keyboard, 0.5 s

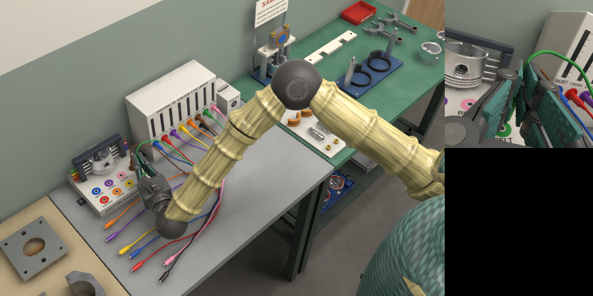R -238 1065 881, -46 0 89, 89 -3 46, 5. Camera 1174, 0 75 66, 100 0 0

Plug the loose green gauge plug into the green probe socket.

> f15 w1 x5
